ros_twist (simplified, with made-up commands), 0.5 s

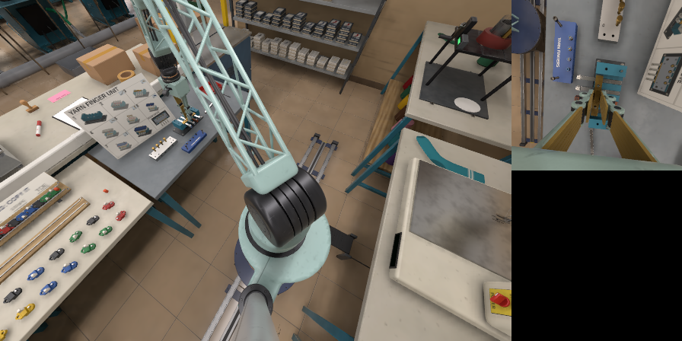R 801 -356 907, 0 0 -100, 100 0 0, 18. Base. Camera 14 152 1653, 26 -44 -86, -86 -51 0

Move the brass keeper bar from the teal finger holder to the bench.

twist: {linear: {x: -0.007, y: -0.004, z: 0.043}, angular: {x: 0.00, y: 0.00, z: 0.00}}
gripper: {position: 0.000}
cmd_vel: {linear: {x: 0.000, y: 0.000}, angular: {z: 0.000}}
